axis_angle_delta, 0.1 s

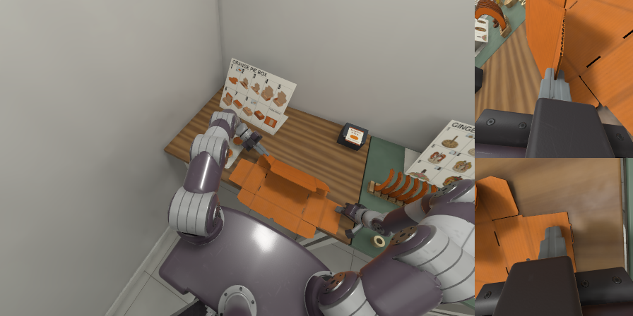R 443 -244 19, 33 38 -86, 1 -92 -40, 0. L 503 161 90, -15 -91 -39, -63 39 -67, 2. Base. Camera 1 36 840, 46 27 -84, 50 -87 0

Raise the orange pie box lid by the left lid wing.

right position: 0.1 0.0 -0.5; rotation: -0.89 0.19 0.42 0.2
left position: 1.4 -0.1 -0.1; rotation: 0.68 0.22 0.70 2.9; gripper: 0.0
base: 0.0 0.0 0.0
